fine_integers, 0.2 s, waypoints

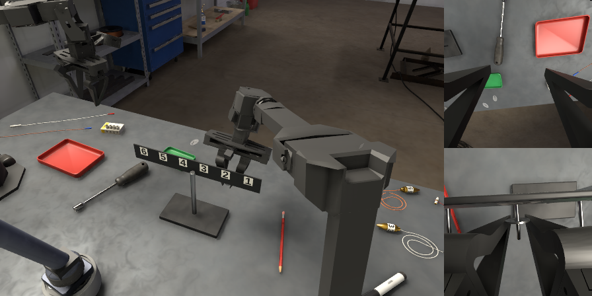R 322 -178 127, -31 3 -95, -15 99 8, 17. L 288 207 252, -3 -2 -100, 9 100 -2, 66. Camera -114 -396 602, 69 38 -61, 50 -87 3
32157,-17760,12668,2294,-28157,-817,1721,28795,20735,25189,-1424,-31130,337,6600

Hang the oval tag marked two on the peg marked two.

32082,-17831,12692,2258,-28120,-764,3221,28803,20709,25176,-1443,-31112,314,6600
